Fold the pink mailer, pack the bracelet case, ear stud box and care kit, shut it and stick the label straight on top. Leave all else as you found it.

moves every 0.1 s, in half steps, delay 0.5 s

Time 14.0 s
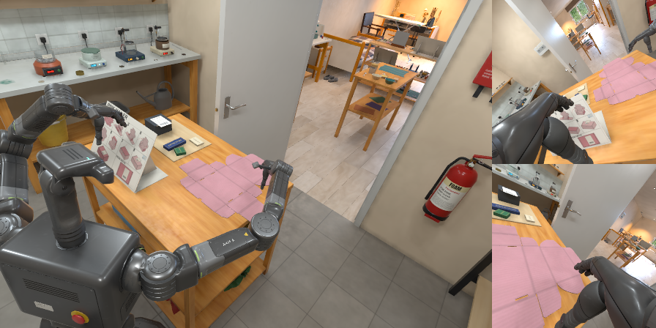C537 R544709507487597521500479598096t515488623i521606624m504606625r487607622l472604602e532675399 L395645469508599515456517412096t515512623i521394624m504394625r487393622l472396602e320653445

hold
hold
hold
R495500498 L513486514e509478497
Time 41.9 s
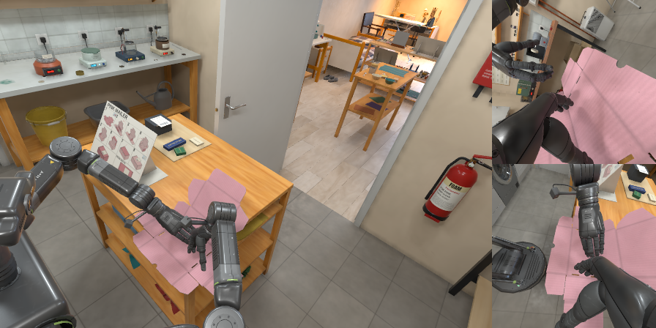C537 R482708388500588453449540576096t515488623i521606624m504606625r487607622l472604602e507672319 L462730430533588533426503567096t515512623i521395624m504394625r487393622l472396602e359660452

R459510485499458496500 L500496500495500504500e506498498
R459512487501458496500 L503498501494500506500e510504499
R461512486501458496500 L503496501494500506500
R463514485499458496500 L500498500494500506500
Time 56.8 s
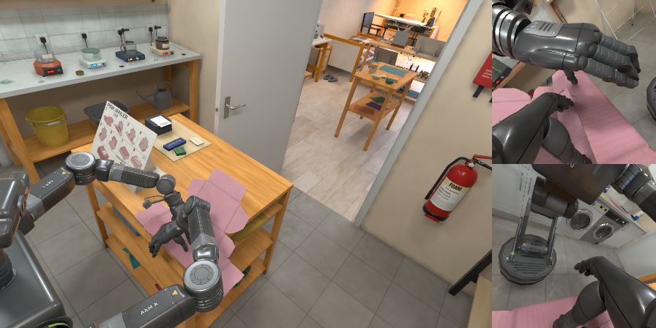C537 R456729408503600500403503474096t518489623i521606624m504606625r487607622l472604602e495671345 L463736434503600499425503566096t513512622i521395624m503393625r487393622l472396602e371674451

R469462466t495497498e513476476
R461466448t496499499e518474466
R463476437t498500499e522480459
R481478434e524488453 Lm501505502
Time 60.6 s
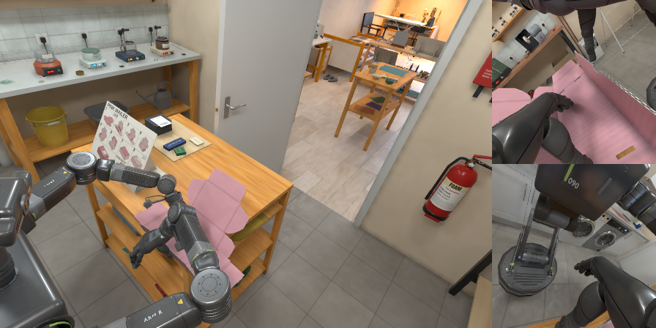C537 R447724395501600499405500470096t515488623i521606624m504606625r487607622l472604602e499667338 L464736434503600499426503567096t515513622i521395624m504394625r487393622l472396602e371674451

R515542514t498496499e492522513
R508530504t497496498
hold
Rt495496498 Lm503506501
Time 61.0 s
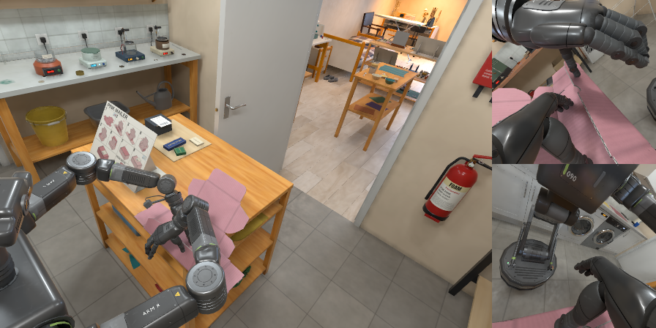C537 R456727406500600499405500470096t517490623i521606624m504606625r487607622l472604602e495670344 L464736434503600499426503567096t515513622i521395624m504394625r487393622l472396602e371674451

Rt495499499 Lt500494501
R511524502496498508500t495500500 Lm504506501
Rt494501500 Lm504507502
R509516501t494501500
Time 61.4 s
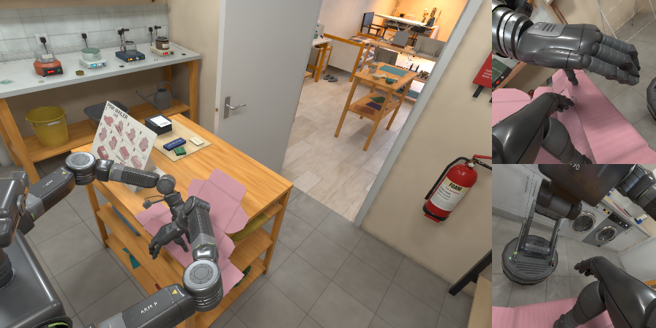C537 R456729407503600501405503470096t518488623i521606624m504606625r487607622l472604602e494670345 L463736434504600499425503566096t513512622i521395624m502393625r487393622l472396602e371674451

R505502496t494502500 Lt500495501
R495486487
R478468474t494502500
R465460459
R457468445e520476461
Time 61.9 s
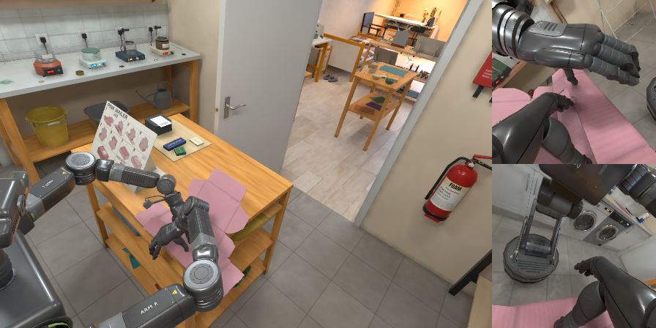C537 R457729407505600501405505470096t518490623i521606624m504606625r487607622l472604602e495670345 L464736434503600500425503566096t514512622i521395624m503393625r487393622l472396602e372674451

R467476435t499500500 Lm501507502
R486476435t501499500 Lt497494501
R503476448t503496500 Lm500507502
R507486472t504496500
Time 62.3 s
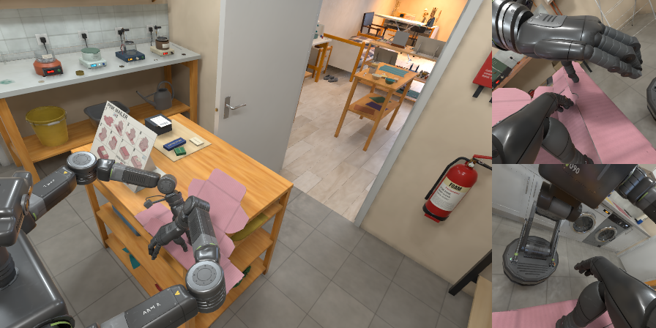C537 R455726404502600500405502470096t513492623i521606624m504606625r487607622l472604602e497668342 L464736434503600499425503567096t516513622i521395624m506394625r487393622l472396602e371674451

Rt503497500
R500500500
Lt497494501
hold
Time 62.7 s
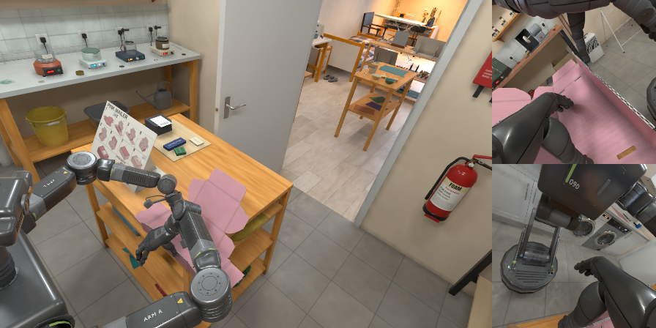C537 R450721392501600500405501469096t512492623i521606624m504606625r487607622l472604602e501665333 L464736434503600499425503567096t516513622i521395624m505394625r487393622l472396602e371674451

hold
Lm501507503
hold
hold
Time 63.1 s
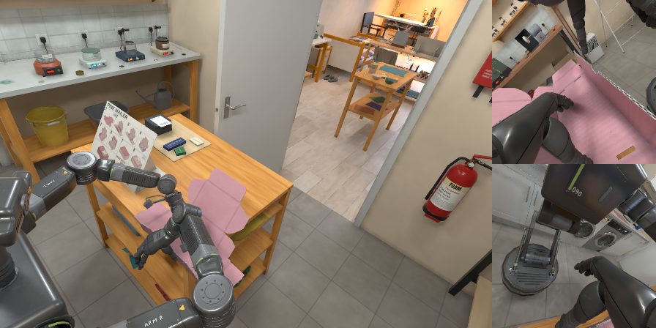C537 R450719390501600499405500469096t515488623i521606624m504606625r487607622l472604602e502665332 L464736434503600499426503567096t515513622i521395624m504394625r487393622l472396602e371674451

Lm500507502
hold
hold
hold
Lm501506502
hold
hold
Lm501506501
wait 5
Lm500506502
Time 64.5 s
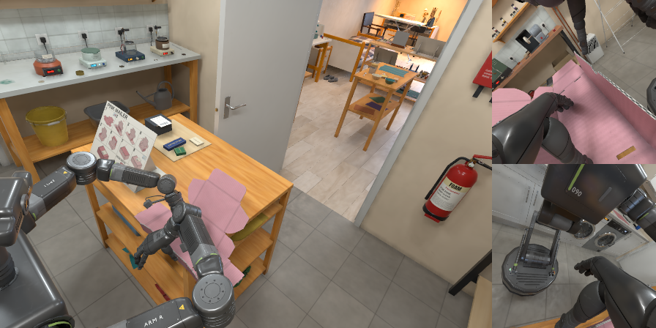C537 R450719390501600499405500469096t515488623i521606624m504606625r487607622l472604602e502665332 L464736434504600499426503567096t515513622i521395624m504394625r487393622l472396602e371674451

hold
hold
hold
hold
Lm501506502
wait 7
Lm501506503
hold
hold
hold
hold
hold
Lm500506501
hold
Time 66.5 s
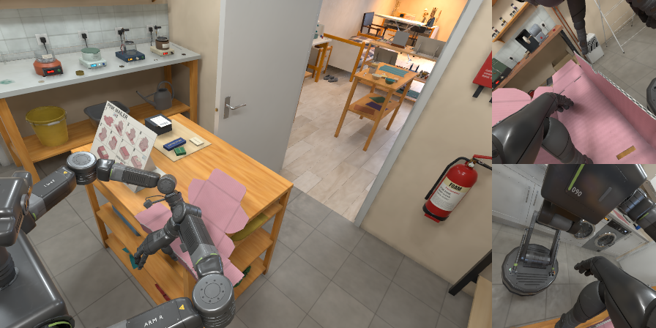C537 R450719390501600499405500469096t515488623i521606624m504606625r487607622l472604602e502665332 L464736434504600499426504567096t515513622i521395624m504394626r487393622l472396602e371674451

hold
hold
Lm501505502
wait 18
R486494503503504501500
R473492507507506502500
R470508512507506502500
R484528514505504502500e497510510
R507530525 Lt498494501
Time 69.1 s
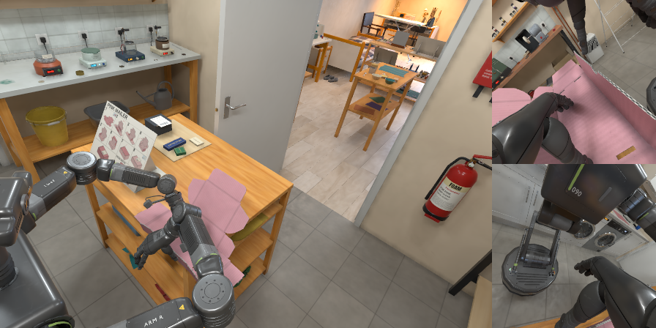C537 R450719390501600499405500469096t515488623i521606624m504606625r487607622l472604602e502665332 L464736434503600499426503567096t515513622i521395624m504394625r487393622l472396602e371674451

R528516539503502501500
R542506549
R549506555
R549518555t499498499e481512536
